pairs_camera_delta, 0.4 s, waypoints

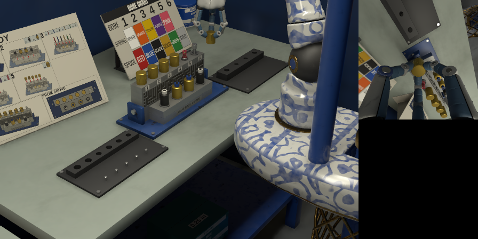R 101 -281 1891, 1 85 53, -13 52 -84, 23, tips 0 -19 146, 17 10 146, -17 9 146. Base. Camera 938, -1 -86 -52

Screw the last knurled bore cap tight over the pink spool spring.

position x=-72 y=+2 z=-54 rotation rx=-0.4 ry=-29.7 rz=-17.7 grip=-15 thumb thumb_x=+0 thumb_y=+20 thumb_z=-10 index index_x=-25 index_y=-16 index_z=-16 middle middle_x=+26 middle_y=-13 middle_z=-16 | base forward=+0 left=+0 turn_left=+0.0
